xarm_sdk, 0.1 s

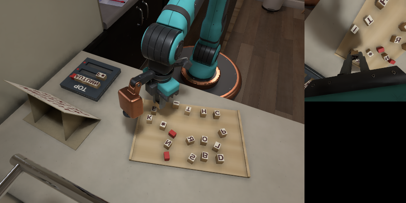R 654 -218 859, 0 1 -100, 67 74 1, 21. Camera 1045 -190 1363, -61 -8 -79, -15 99 2
arm.set_servo_cartesian([653.6, -217.6, 858.6, 179.5, -0.4, 138.1])
arm.set_gripper_position(161)

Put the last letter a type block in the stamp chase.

arm.set_servo_cartesian([617.2, -291.2, 858.2, 180.2, -0.2, 121.3])
arm.set_gripper_position(0)
